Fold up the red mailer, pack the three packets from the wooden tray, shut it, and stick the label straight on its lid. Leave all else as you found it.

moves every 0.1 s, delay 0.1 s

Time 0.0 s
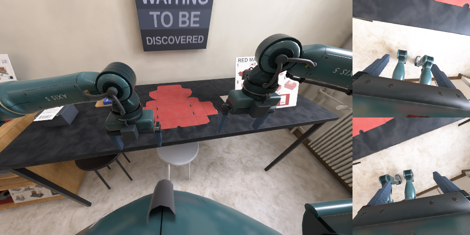C543 R551570313500600499600500509110e619527285 L472581305500600500600500510110e399536292

hold
R500497500 L500497500
R500491500e500491500 L500491500e500491500
R500482500e500482500 L500482500e500482500
R500475500e500476500 L500475500e500476500
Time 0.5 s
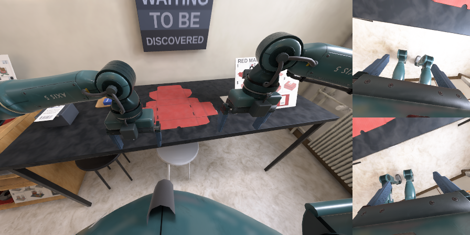C543 R551570313500600499600500509110e619528285 L472580305500600500600500510110e399537292

R500473500e500476500 L500473500e500475500
R500474500e500476500 L500475500e500476500
R500478500e500477500 L500478500e500477500
R500483500e500479500 L500482500e500480500
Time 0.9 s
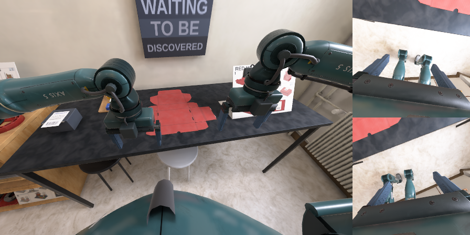C543 R551568313500600499600501509110e619528285 L472579304500600500600500510110e399537292

R500490500e501486500 L500489500e500486500
hold
hold
hold
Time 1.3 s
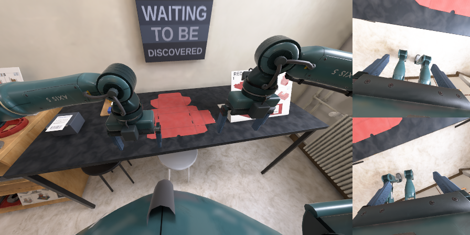C543 R551571313500600499600500509110e619528285 L472582304500600500600500510110e399537292

hold
hold
B501501498
B503505494
B506510487
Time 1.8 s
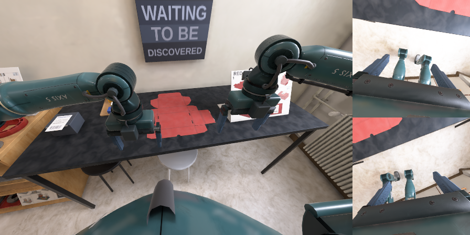C543 R551571313500600499600500509110e619528285 L472581304500600500600500510110e399537292

B510516480
B513520474
B516525469
B518528464
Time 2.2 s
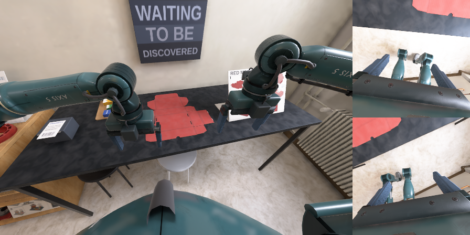C543 R551571313500600499600500509110e620528286 L472581304500600500600500510110e400537290

B520531460
B522533457
B524536454
B525537452
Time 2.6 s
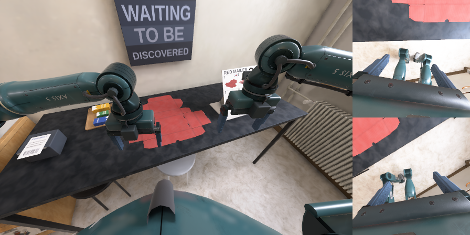C543 R551571313500600499600501509110e620528286 L472581305500600500600500510110e400537289

B525538451
B524537452
B524536452
B523535454
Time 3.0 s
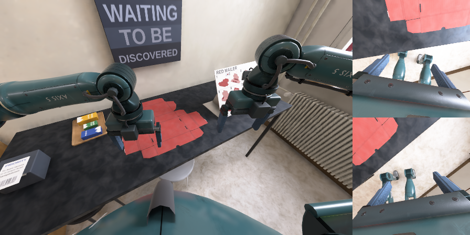C543 R551571313500600499600500509110e620528286 L472581304500600500600500510110e400537289

B521533458
B519530462
B517525467
B515522471
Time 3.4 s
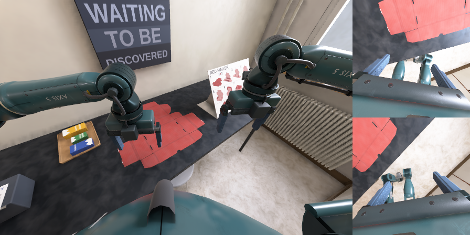C543 R551570313500600499600500509110e620528286 L472581304500600500600500510110e400537290

B511518477
B508513484
B505507490
hold
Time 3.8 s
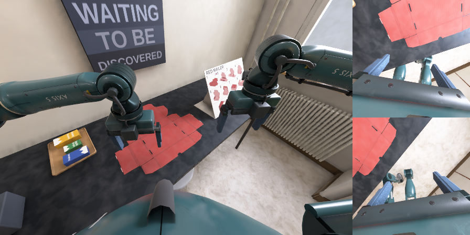C543 R551570313500600499600500509110e619528285 L472581305500600500600500510110e400537291

hold
hold
hold
hold
R491517512500495500500 L502526505500489499500
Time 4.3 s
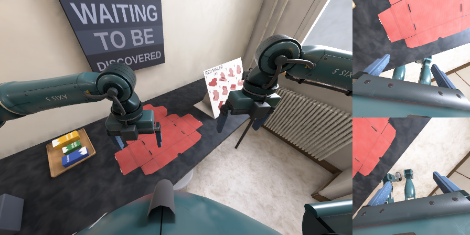C543 R551571313500600499600500509110e619528285 L472581304500600500600500510110e399537292

R482533524500489501500 L504553510501479498500
R477543531499486501500 L503567513501474497500
R478541531500486501500 L503565512501474497500
R478540530500487502500 L502564510501474498500
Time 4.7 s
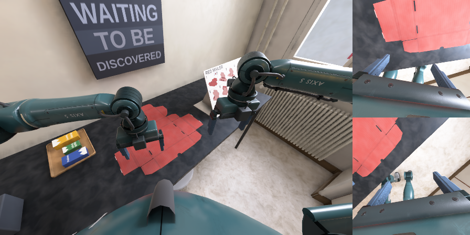C543 R545582321499600498598501521110e614532292 L473599308502600501594498533110e399546291

R478541531500487502500e476515522 L501561510501476498500
R479542532500486501500e475516521 L500540506501484498500
R479541531501486501500e472516520 L500515502
R479541531501487501500
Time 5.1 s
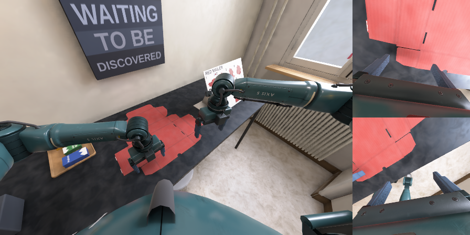C543 R537599335498600497592503539110e604539301 L473622311504600502579495561110e400559290

R479541532501487502500 L500499501
R480541532500486502500
R482538530500487501500
R488524519501492501500
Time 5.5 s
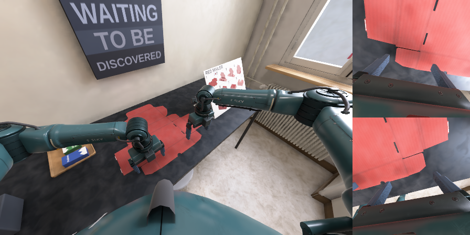C543 R528616348496600496583505556110e591547309 L473622312504600503579495562110e400559290

R495509507
hold
hold
R501508499 L499510502
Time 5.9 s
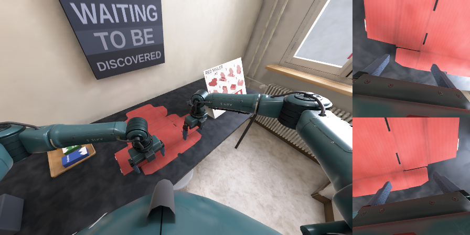C543 R525622353496600497579506562110e585550311 L473622312504600503579495561110e400559290

R501516498 L499519504
R500518497 L500520504
R498513498 L502513503
R497507497 L503507502
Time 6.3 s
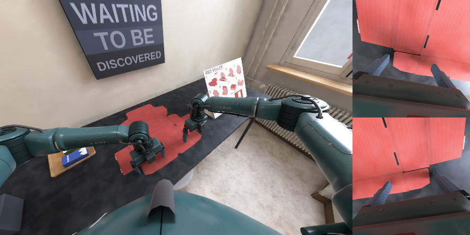C543 R526627352496600497579505561110e585553310 L473628313504600503579495561110e401561289

R496504497 L505505503
R495504495 L506505504
R493503494 L508504505
hold
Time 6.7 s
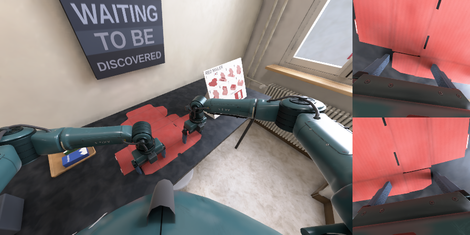C543 R525628352497600498579503561110e584553311 L473629314502600501579498562110e403562291

hold
hold
R496500497500500499500 L504501503500500500500
R496498496501500498500 L504498503499500501500
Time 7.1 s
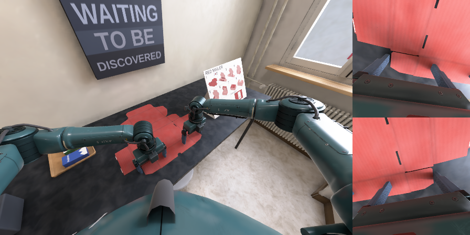C543 R524628351497600498579503561110e584553311 L474629314502600502579498562110e403562291

R497497492501503499500 L499497503499504501500
R497497486500507501500 L495497505500508499500
R497498481499511502500 L491497507501512499500
R496499478499514502500 L489498508501514498500
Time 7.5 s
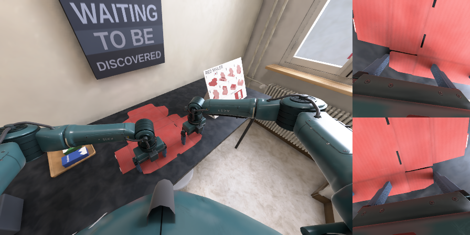C543 R524627349500600501582499557110e585552310 L473628315499600499582501557110e404561292

R495500476499515501500 L488499509501516498500
R494500476498515501500 L488499510501516498500
R493500477498516502500 L489498511501516499500
R492500477499516502500 L490498512501516499500
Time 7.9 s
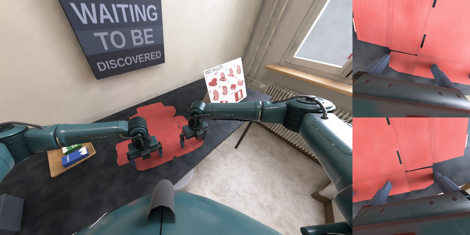C543 R524627340501600501592499539110e588552309 L467628317500600499592501539110e400559290

R491499478499515502500 L491498512501516498500
R489498479499515502500 L492498512501516498500
R489495484499512504500 L495495511501512496500
R490491489498508507500e507498497 L500490508502508493500
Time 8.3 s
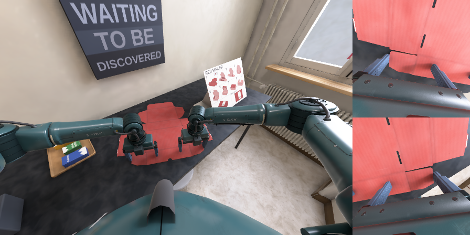C543 R522627332501600500599499517110e590553308 L461628322500600499598500518110e397557288

R490485493498504512500e514495494 L505484504502505489500
R489479496498501515500 L510479502502502486500
R486476498498499518500 L514476501501501482500
R484475498497499521500 L517475501502501479500
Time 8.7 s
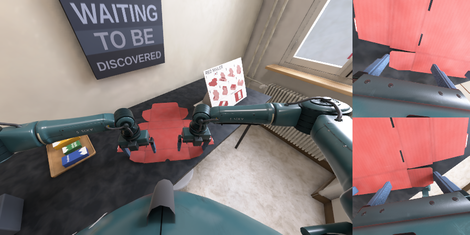C543 R520622330489599499599511509110e595551306 L460622324511599501599489511110e392555285

R481477497497499522500 L519477501502501477500
R480480497498500522500 L520480501502501478500
R485490498498500515500 L517489501501501484500
R491500498499499508500
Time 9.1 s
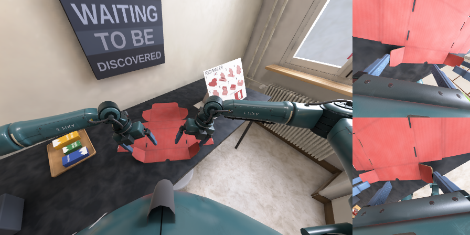C543 R516611330465593497593536509110e603551302 L464612325535594504593465510110e386554279

hold
R495505499
R498505499 L503506499
R510505499499500503500 L491505497500501497500e490497489
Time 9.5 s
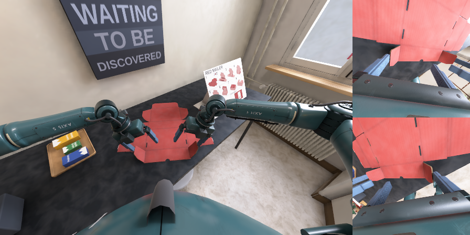C543 R515609329461592497592539509110e603551301 L466610325539592504592461509110e386554278

R523508499499500501500 L477506494500501498500e485495482
R526521499500500497500 L474519493500500502500e488502483
R519533497501500494486 L481533493500500505486
R501530497 L500531497499500505500
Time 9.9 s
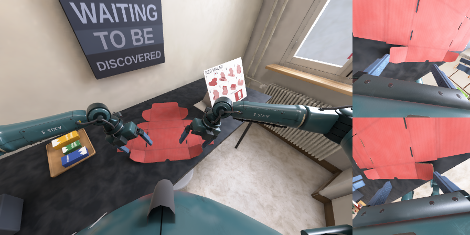C543 R522613329462592497592538509110e608552297 L458613323538592504592462509110e381554273

R486514498500500499476 L514514500500500502476
R485497498500500502500 L515496501500500498500
R491485499500500504479 L509485501500500496479
R492481500499500505500 L508481501501500494500
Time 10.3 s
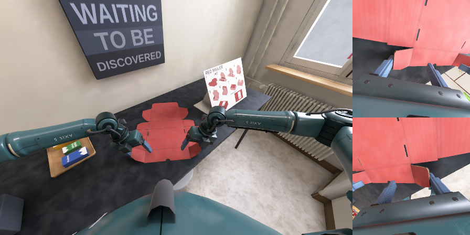C543 R520621327465594497593535509082e605555298 L461621322535594503593465509082e384557275

R488483499499500506480 L512482501501500493480
R483489498499500507500 L517489501500500493500
R480495497499500507486 L521495502500500493486
R476503497500500505500 L524504502
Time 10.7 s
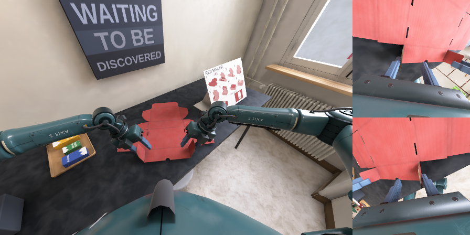C543 R515614327457590496590543508053e605554298 L465614322543590504590457509053e384556275

R475510497 L525511502
R477516498500500501500 L523516502
R482519498 L518519501
R488519499e489507505 L511518501
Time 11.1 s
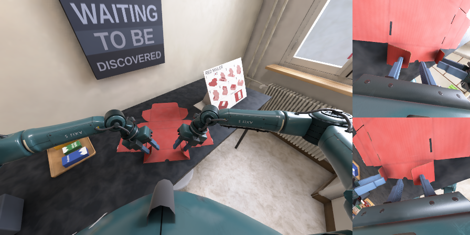C543 R505617326453588496588547508044e599558302 L475618323546589504588453509044e389560280

R494516499 L506516500
R498509500 L503510500
R501500500 L500500500
R508483501 L493483500e492488497
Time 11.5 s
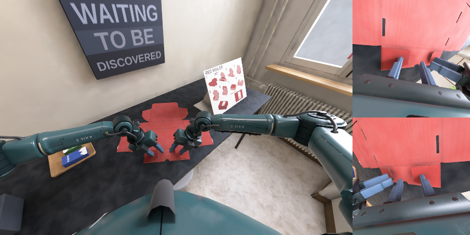C543 R502623326453588496588547508044e596560303 L478624324546589504588453509044e392563281

R515465502500500499511 L485465499500500500511
R520455503500500497500 L480455498500500503500
R524456503500500494540 L475456498500500506540
R537468509501500490540 L462467502499500509540
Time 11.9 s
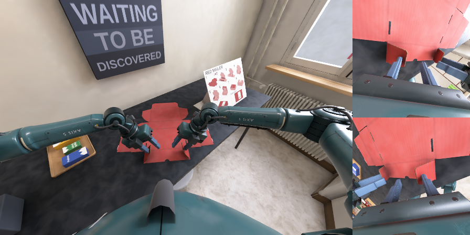C543 R507612327455589496589546508055e601554302 L473612323545589504589455509053e388557279

R549482515501500488540 L449482506499500512540
R552495525501500487537 L444496515499500513539
R550506535501500486500 L445507524498500514500
R541519542501500486500 L451519533498500514500
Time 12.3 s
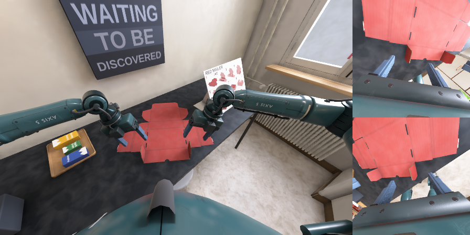C543 R525602332469595497595531509091e607547298 L455602326531595504595469509089e382549275

R533530546502500486500 L458530539499501514500
R521544544502500486500e474508518 L471543539499501513500e522508524
R511550537502499487500 L483550534499500513500
R504536522501499492500 L493536521
